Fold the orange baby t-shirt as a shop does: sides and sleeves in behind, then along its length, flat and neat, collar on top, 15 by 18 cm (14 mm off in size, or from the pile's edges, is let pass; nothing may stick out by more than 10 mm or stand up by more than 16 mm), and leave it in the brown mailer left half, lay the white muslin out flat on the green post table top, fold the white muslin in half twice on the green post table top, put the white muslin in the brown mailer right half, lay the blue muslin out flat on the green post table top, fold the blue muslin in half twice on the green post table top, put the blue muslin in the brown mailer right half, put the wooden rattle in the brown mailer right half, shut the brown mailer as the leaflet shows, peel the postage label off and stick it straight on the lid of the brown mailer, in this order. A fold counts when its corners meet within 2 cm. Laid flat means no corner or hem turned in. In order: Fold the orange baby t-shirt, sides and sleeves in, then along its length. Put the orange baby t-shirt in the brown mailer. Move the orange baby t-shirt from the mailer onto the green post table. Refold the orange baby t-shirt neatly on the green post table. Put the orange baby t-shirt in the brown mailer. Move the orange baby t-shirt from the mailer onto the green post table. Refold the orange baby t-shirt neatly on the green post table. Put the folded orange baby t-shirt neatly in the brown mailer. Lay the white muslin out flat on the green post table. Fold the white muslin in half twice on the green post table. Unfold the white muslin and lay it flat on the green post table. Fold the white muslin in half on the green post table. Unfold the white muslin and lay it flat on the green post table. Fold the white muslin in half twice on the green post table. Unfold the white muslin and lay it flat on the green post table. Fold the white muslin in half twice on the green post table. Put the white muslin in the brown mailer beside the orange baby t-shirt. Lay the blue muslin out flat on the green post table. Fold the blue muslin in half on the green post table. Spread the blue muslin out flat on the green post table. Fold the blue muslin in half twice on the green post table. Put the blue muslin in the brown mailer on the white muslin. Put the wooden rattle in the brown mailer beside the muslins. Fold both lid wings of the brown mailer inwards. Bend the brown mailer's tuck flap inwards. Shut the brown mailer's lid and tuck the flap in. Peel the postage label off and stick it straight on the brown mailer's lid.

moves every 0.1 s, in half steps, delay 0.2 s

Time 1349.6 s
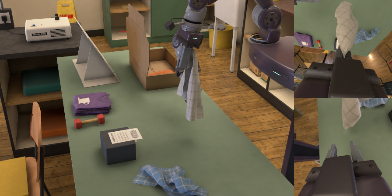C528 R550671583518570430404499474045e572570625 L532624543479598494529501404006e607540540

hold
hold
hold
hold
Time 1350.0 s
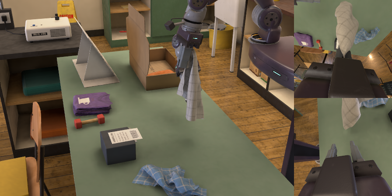C528 R550671583518570430404499474045e572570625 L532624543479598494529501404006e607540540

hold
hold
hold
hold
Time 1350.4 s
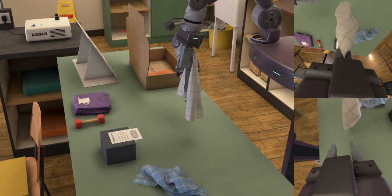C528 R550671583518570430404499474045e572570625 L532624543479598494529501404006e607540540

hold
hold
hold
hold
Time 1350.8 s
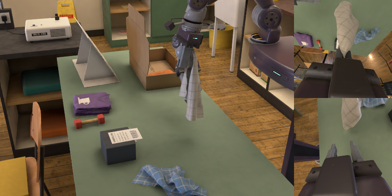C528 R550671583518570430404499474045e572570625 L532624543479598494529501404006e607540540

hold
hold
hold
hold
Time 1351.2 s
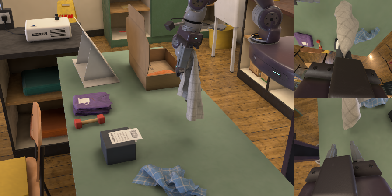C528 R550671583518570430404499474045e572570625 L533624543479598494529501404006e607540540

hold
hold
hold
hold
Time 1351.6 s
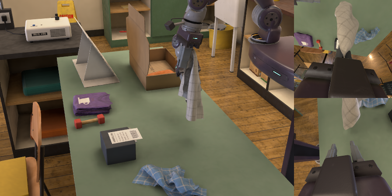C528 R550671583518570430404499474045e572570625 L533624543479598494529501404006e607540540

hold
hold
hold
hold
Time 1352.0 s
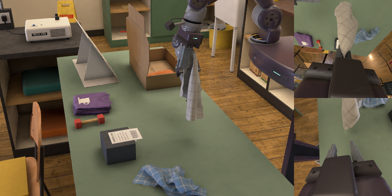C528 R550671583518570430404499474045e572570625 L533624543479598494529501404006e607540540

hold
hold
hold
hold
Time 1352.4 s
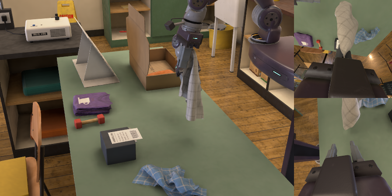C528 R550671583518570430404499474045e572570625 L532624543479598494529501404006e607540540

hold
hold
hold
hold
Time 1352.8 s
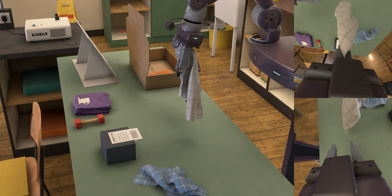C528 R550671583518570430404499474045e572570625 L533624543479598494529501404006e607540540

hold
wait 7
R501502494
R497506486498500498500
R496510480
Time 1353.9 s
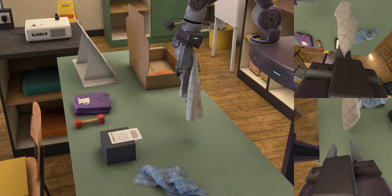C528 R550671583518570430404499474045e571570625 L533624543479598494529501404006e607540540

R494512477496500499500
R493512473
R492514471496500501500
R493514473496500499500
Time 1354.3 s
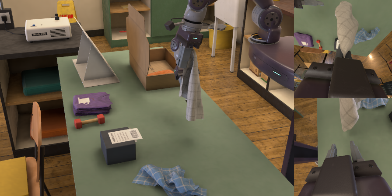C528 R548673578520567429404500473045e569574622 L532624543479598494529501404006e607540540

R494512477496500499500
R494508481496502501500e484512491 Le500502500
R497506486e484508491
R500502492e493506495
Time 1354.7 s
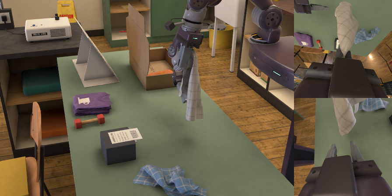C528 R546677572520565427404500473045e566578619 L533624543479598494529501404006e607540540

R502500498e498504498
Re498504500
hold
hold
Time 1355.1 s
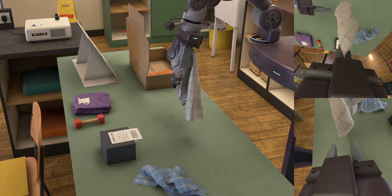C528 R546678571520565426404499474045e565579618 L533624543479598494529501404006e607540541

hold
hold
hold
hold
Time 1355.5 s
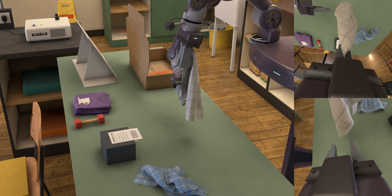C528 R545678571520565426404499474045e565579618 L532624543479598494529501404006e607540540

hold
hold
hold
hold
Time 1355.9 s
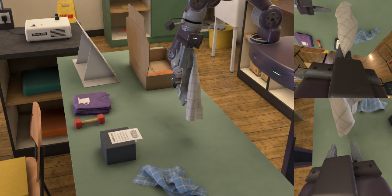C528 R545678571520565426404499474045e565579618 L533624543479598494529501404006e607540540

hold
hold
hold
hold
